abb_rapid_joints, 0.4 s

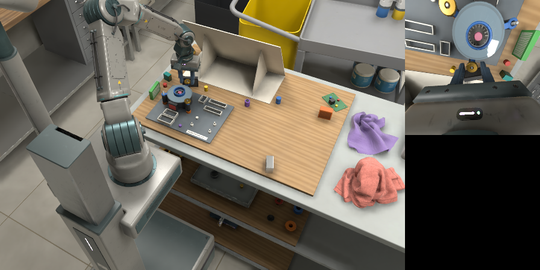R joints -44 44 -49 110 45 48 134, 537 64 91, 0 0 -100, -29 96 0, 36. Torso joints 524. Base. Camera -474 -606 1180, 55 33 -77, 48 -88 -3
MoveAbsJ [-44.3,44.0,-49.0,109.7,44.8,47.8,134.3], vmax, fine, tool0;
g_MoveTo 36.2;
Set_torso [524.2];
Set_base [0.0,0.0,0.0];

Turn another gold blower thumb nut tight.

MoveAbsJ [-36.0,38.7,-36.8,110.0,33.8,42.3,91.5], vmax, fine, tool0;
